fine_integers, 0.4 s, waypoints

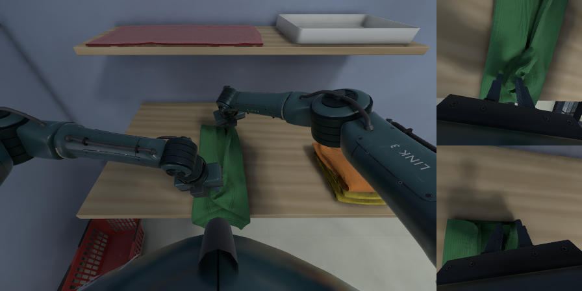R 690 -50 812, 53 -9 -84, 21 -95 24, 28. L 372 23 819, 23 -24 -94, -1 -97 24, 28. Base. Head 0 45. Camera 111 0 1259, 71 0 -71, 0 -100 0
69049,-5028,81222,28315,4031,8016,2814,37187,2342,81947,28751,228,3442,2849,0,0,0,-4,7856

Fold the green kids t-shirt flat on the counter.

68963,-3056,81402,28545,3947,8126,2814,37172,4462,82073,28914,231,3453,2848,-12,-1,-1,-3,7854
